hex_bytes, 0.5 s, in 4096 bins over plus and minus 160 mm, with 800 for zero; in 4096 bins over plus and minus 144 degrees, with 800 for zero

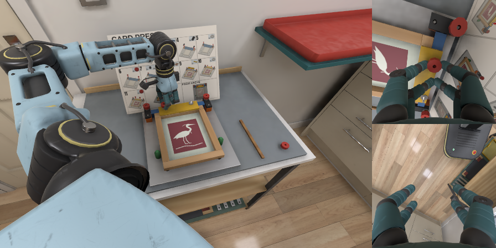R 429 380 -117, -1 100 0, -78 0 63, 70, tips 19 -43 131, 19 43 131, -19 43 131, -19 -43 131. L -70 449 485, 0 100 0, -47 0 88, 18, tips 19 18 130, 19 -17 131, -19 -4 126, -19 6 126. Base. Head 46 50. Camera 533, 0 77 64, 100 0 0

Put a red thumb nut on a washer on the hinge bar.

8008008008008008005FC80080080080080080080080080080080080087F72E803801800B79F7B800800800800800800800800800800800800800800800800800
